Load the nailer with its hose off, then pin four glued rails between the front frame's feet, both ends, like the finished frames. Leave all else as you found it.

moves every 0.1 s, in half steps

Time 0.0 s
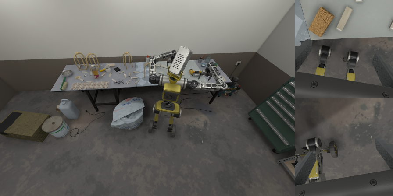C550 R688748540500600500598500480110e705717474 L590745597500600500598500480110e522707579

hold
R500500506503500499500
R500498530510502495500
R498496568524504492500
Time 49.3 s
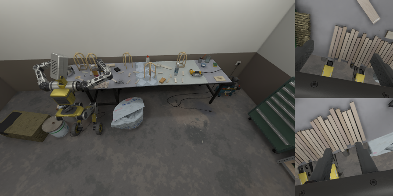C550 R346772579498599487600501496042e390730528 L234767578501600496599500516089e171724546

R494508534502452505500 L499518525500486500460
R491510541504442506500 L497520531500484500466
R491512546504436508500 L496524539502480501500
R491512548504432508500 L496528545502476501500
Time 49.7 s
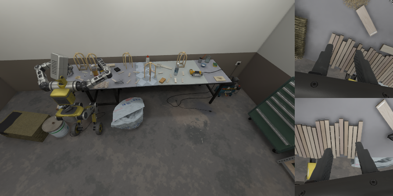C550 R344774588499599488592506539042e386730534 L233772585501600497595500530039e172726548

R491514548504432506500 L498530551502474501500
R491514548504432506500e479498528 L498534552502472501500
R491512548504432506500e477494528 L497534554502472501500
R491512548504430506500 L495534554502472501500
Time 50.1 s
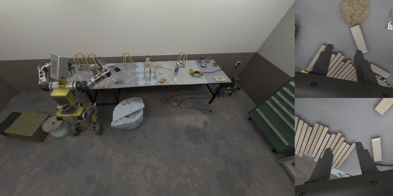C550 R342777598500600491561507579042e381730541 L233779596501600498587501549039e176729551

R491512548504430506500 L494534555502470501500
R491512548504432506500 L497534554502470501500
R491512548505432504500 L497534554502472501500
R490512550505430504500 L497532554502472501500
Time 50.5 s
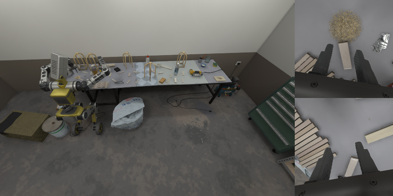C550 R340779608500600493514507599042e375731548 L232786608501600498575501567039e182733555

R491512548503430503500e468500529 L495532554502472501500
R491512548503432503500 L496532552502472501500
R491512548505432504500 L497530548502476501500
R491514548505432504500 L497526542502478501500
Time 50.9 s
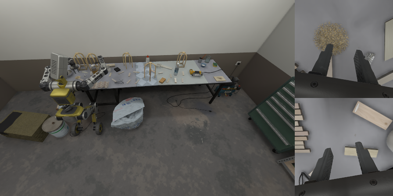C550 R338782619500600496464504593042e368732554 L231793619500600499560501580039e190736558

R491512548504430501500 L498522535502482501500
R489512547504430501500 L498518529502486501500
R489512547504432501500 L499514521500488500500
R491514548504432501500 L498510516500490500500
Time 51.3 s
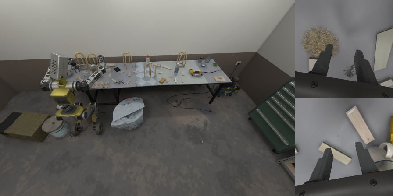C550 R336784629500600498423501564042e358734560 L230796625500600499551501586039e197739560

R484528543504438500500
R477544538504448500500
R473550526502468501500e455518517
R476548512 L499500502
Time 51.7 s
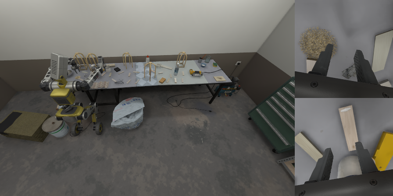C550 R331794636500600499407500537042e347738565 L230797625500600500550500587039e198739561

R486528503
R496510500
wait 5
L500502500
hold
